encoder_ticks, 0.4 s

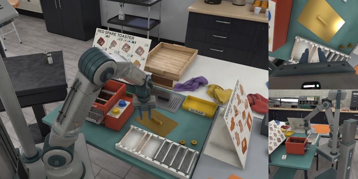R joints 11 24 39 115 -27 45 -25, 488 149 133, 9 -3 -100, 92 -37 9, 32. Torso joints 439. Base. Camera 136 -634 913, 28 77 -58, 94 -35 0
2177,2318,2491,3361,1746,2558,1766,32,439,0,0,2048

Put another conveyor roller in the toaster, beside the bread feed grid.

2252,2364,2410,3375,1773,2511,1808,32,439,0,0,2048
